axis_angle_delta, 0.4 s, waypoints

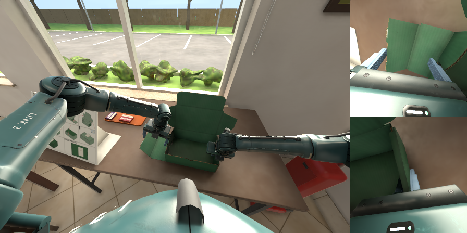R 447 -171 18, 33 -5 -94, -15 -99 -1, 9. L 486 149 56, 4 28 -96, -15 -95 -28, 110. Base. Head 5 42. Camera 109 8 570, 74 6 -67, 8 -100 0

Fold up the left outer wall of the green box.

right position: -0.1 -0.5 -1.7; rotation: 0.15 -0.99 0.08 1.5; gripper: 0.0
left position: 0.2 0.9 -1.5; rotation: -0.90 0.37 -0.20 1.1
base: 0.0 0.0 0.0
